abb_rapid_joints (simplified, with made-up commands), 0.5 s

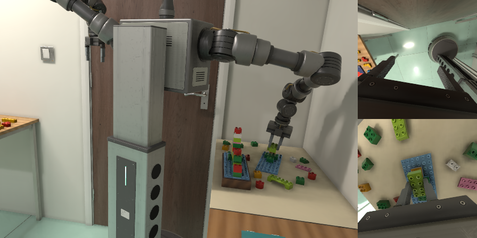R joints 74 65 -108 104 -49 -11 -63, 437 -411 69, 12 16 -98, 15 -98 -15, 30. L joints 44 140 -39 139 -72 33 110, 140 545 426, 0 0 -100, 0 -100 0, 110. Torso joints 801. Base. Camera -896 -687 496, 82 52 -24, 55 -84 6
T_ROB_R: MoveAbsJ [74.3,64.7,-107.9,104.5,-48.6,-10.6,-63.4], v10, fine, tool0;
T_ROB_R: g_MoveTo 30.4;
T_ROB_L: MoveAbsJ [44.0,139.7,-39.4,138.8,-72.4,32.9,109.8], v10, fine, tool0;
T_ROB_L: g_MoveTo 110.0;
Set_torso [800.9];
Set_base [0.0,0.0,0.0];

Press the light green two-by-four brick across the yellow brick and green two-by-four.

T_ROB_R: MoveAbsJ [72.1,63.4,-108.1,102.2,-46.2,-10.7,-64.6], v40, fine, tool0;
T_ROB_R: g_MoveTo 0.0;
Set_base [0.1,0.0,0.0];
